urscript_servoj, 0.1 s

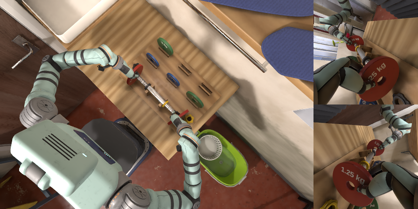R joints 26 48 -14 129 91 -90 -17, 433 -173 123, 42 -3 -91, 8 100 0, 8, tips 14 29 104, 18 51 105, 4 49 105. L joints 36 51 -25 120 97 -82 -27, 458 146 122, 42 -3 -91, 8 100 0, 7, tips 17 -29 104, 18 -49 105, 5 -48 105. Torso joints 238. Base. Camera 313 -148 1067, 10 10 -99, 65 -76 -1
servoj([0.4452, 0.8302, -0.2429, 2.2455, 1.5934, -1.5661, -0.2912]) # right
rq_move(231) # right
set_thumb([0.014, 0.029, 0.104]) # right
set_index([0.018, 0.051, 0.105]) # right
set_middle([0.004, 0.049, 0.105]) # right
servoj([0.6319, 0.8935, -0.4321, 2.0955, 1.6854, -1.4237, -0.4719]) # left
rq_move(232) # left
set_thumb([0.017, -0.029, 0.104]) # left
set_index([0.018, -0.049, 0.105]) # left
set_middle([0.005, -0.048, 0.105]) # left
set_torso([0.238])
set_base([0.000, 0.000, 0.0000])

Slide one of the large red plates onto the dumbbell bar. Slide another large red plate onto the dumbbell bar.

servoj([0.4529, 0.8165, -0.2378, 2.2456, 1.6036, -1.5922, -0.2808]) # right
rq_move(255) # right
set_thumb([0.017, 0.063, 0.085]) # right
set_index([0.017, 0.028, 0.094]) # right
set_middle([0.004, 0.036, 0.099]) # right
servoj([0.6392, 0.8916, -0.4362, 2.0999, 1.6830, -1.4263, -0.4592]) # left
rq_move(255) # left
set_thumb([0.015, -0.063, 0.085]) # left
set_index([0.016, -0.026, 0.093]) # left
set_middle([0.004, -0.036, 0.100]) # left
set_torso([0.240])
